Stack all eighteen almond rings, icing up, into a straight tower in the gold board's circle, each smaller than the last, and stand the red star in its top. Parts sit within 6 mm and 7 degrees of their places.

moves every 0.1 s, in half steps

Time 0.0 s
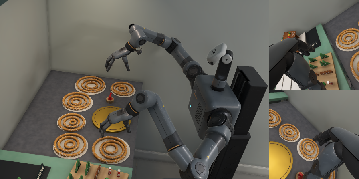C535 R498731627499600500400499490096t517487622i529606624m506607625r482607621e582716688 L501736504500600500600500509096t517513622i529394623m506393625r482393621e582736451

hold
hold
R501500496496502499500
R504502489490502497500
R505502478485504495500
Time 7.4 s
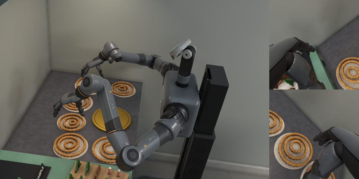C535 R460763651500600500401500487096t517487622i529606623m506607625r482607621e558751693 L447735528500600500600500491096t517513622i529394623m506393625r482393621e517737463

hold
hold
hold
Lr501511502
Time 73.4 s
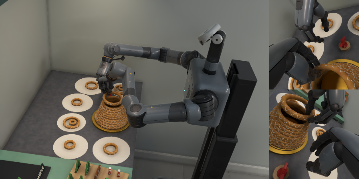C535 R478770645502600502462503407025t517526623i525568625m506567624r487540566e571731682 L485764616507599493571490430007t516467623i524445625m506444624r487458557e524722515

R496498499 L496500501
hold
R499500502
L502500501
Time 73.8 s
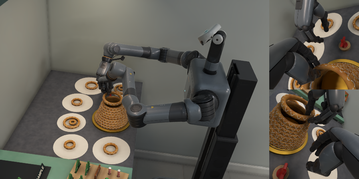C535 R478770645502600502462503407025t517526623i525568625m506567624r487540566e571731682 L485764616507599493571490430007t516467623i524445625m506444624r487458557e525722515

L502500501
Lt505473489r500499500
hold
hold
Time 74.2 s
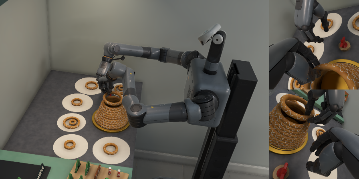C535 R478770645502600502462503407025t517526623i525568625m506567624r487540566e571731682 L485765616507599493571490430007t517467623i524445625m506444624r486457557e525722515

L502508501498500499500
L504514501499500497500
L504520501499500497500
L503522499
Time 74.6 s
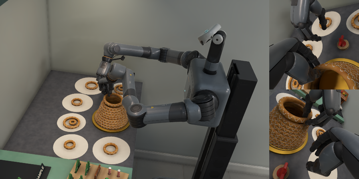C535 R478770645502600502462503407025t517526623i525568625m506567624r487540566e571731682 L486768617508599492570488430007t517467623i524445625m506444624r486457557e525723516

L503520499498500499500
L500514500
L500508500
hold
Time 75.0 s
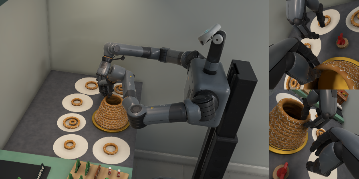C535 R478770645502600502462503407025t517526623i525568625m506567624r487540566e571731682 L486771617509599491570488430007t517467623i524444625m506444624r486457557e525724516

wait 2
Lt502486495i499507497m500505497
Lt500501500i500501500m500501500
Li500499500m500499500
Lt500501500i500499500m500499500
Lt500501500i500498500m500498500
Lt500502500i500497500m500497500
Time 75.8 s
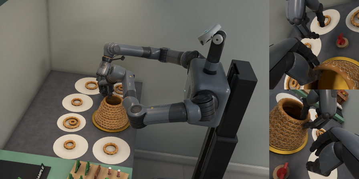C535 R478770645502600502462503407025t517526623i525568625m506567624r487540566e571731682 L486771617508599491570488430012t517470623i524442625m506442624r486457557e525725516

Lt500507500i501490500m500492500r500502504
Lt500505500m500492500r500502506
Lt500502500r500502507
Lt500499500r500501505
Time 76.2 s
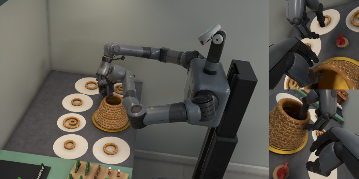C535 R478770645502600502462503407025t517526623i525568625m506567624r487540566e571731682 L486771617508599491570488430026t517475623i525433625m506434624r487459562e525725516

R505498504500498500500 L500492500r500501504
R515498513500496500500 L500480500
R530498526500492500500 L494468492
R546500540502486501500 L482458476502500501500
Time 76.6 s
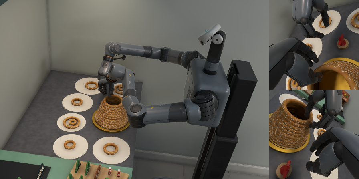C535 R482770648501600502465502406025t517526623i525568625m506567624r487540566e573730683 L485767616509599491571488430025t517474623i525432625m506433624r487460566e525723515

R560506550503478499500 L466462454
R569514559503468499500 L449478429503500503500
R573522563503464499500 L437496415503500503500
R573528563503462499500 L432504409503500503500e508494435
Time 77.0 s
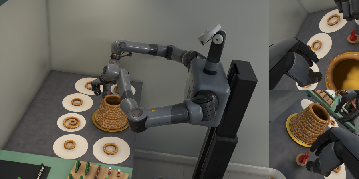C535 R496772660500600504485504401025t517526623i525568625m506567624r487540566e583728689 L475762603507600493571491430025t517474623i525432625m506433624r487460566e525722505

R569538559503460499500 L434512410505500506500
R564550556503462499500 L437518413505500506500
R553566546503464499500 L438526416505500506500
R533576527503470499500 L444528424
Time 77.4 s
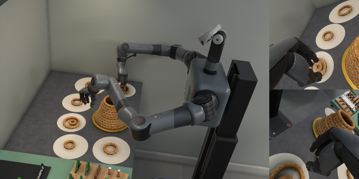C535 R510785672499600506516506402025t517526623i525568625m506567624r487540566e590730690 L460766582503600497571496430025t517474623i525432625m506433624r487460566e528723492

R517574514503476499500 L453528437503500503500
R507560504503484499500 L466524454
R502540501502492501500 L480516471
hold
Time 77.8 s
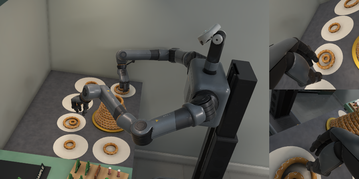C535 R511796673498600507526507404025t517526623i525568625m506567624r487540566e589733688 L453770574502600499571498429025t517474623i525432625m506433624r487460566e530724489

hold
R500498500500500500500
L500500500
hold
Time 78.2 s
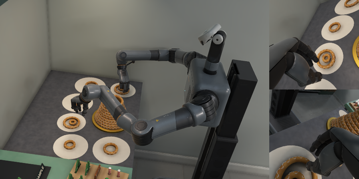C535 R511797674498600507526507404025t517526623i525568625m506567624r487540566e588733688 L453770574502600498571498429025t517474623i525432625m506433624r487460566e530724489

hold
hold
hold
L502500501
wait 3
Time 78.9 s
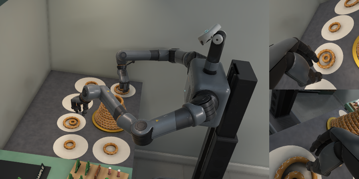C535 R511796674498600507526508404025t517526623i525568625m506567624r487540566e588733688 L453770574502600498571498429025t517474623i525432625m506433624r487460566e530724489

R501514498
R499526497
R499526497
R498520499
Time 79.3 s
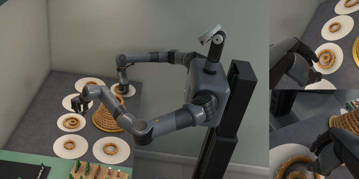C535 R511801673498600507526507404025t517526623i525568625m506567624r487540566e588735687 L453771574502600498571498429025t517474623i525432625m506433624r487460566e530724489

R500518500
R502516501
R502516501
R500516500
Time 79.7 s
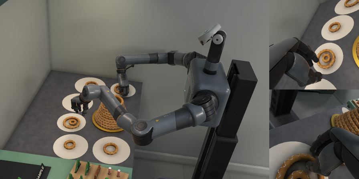C535 R511805673498600507526507404025t517526623i525568625m506567624r487540566e587737686 L453770574502600498571498429025t517474623i525432625m506433624r487460566e530724489

hold
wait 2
Rt500502500i500499500m500498500
Rt500504500i500497500m500496500 L499500502
Rm500496500
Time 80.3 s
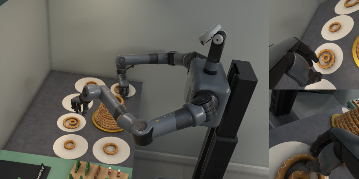C535 R511805673498600507526507404022t517528623i525567624m506565624r487540566e587737686 L453770573502600498571498429025t517474623i525432625m506433624r487460566e530724489

Rt500504500i500496500m500496500
R499506502t500503500i500496500m500496500
Rt500503500i500496500m500496500
R499506502502500501500t500503500i500495500m500495500
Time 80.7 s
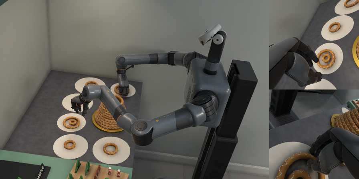C535 R511805673498600507526507404014t517531623i525564625m506560625r487540566e587737686 L453770573502600498571498429025t517474623i525432625m506433624r487460566e530724489

Rt500499500i500495500m500495500
Ri499494500m500501500
Ri499494500
Ri499493500
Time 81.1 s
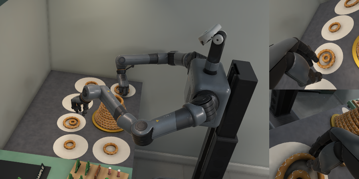C535 R511805672498600507526507404014t517530624i525561626m506559625r487540566e587737686 L453770573501600499571498429025t517474623i525432625m506433624r487460566e530724489

Ri499492499
Rt500505499i500494498m500497499
Rt501516496i499490496m500492497r500500498
Rt503526491i499487494m500488495r500500497
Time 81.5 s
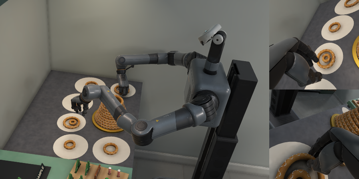C535 R511805673498600507526507404009t517532623i524557625m506558624r487540566e587737686 L453770573502600498571498429025t517474623i525432625m506433624r487460566e530724489

Rt503527489i499485493m500488494r500500497
R501504504t503527489i499484493m500488494r500500497 L498500499
R501494503r500500497 L494502494
R499478502i499483493m500487494r500500497 L487506488500504500500
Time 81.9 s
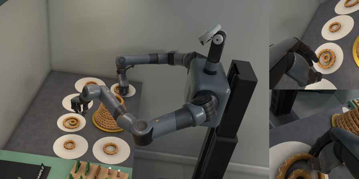C535 R511804673498600508526508404007t516534623i524556625m506557624r487540562e587737686 L453770573502600498571498429025t517474623i525432625m506433624r487460566e530724489

R498456499502500501500r500500497e504472514 L480510477501508503500
R500434500e507466517 L474514469501512503500
R501414498502500501500t504527489i499485494m500489494r500501498 L477514468502512501500
R500406494502500501500 L481510475502510501500
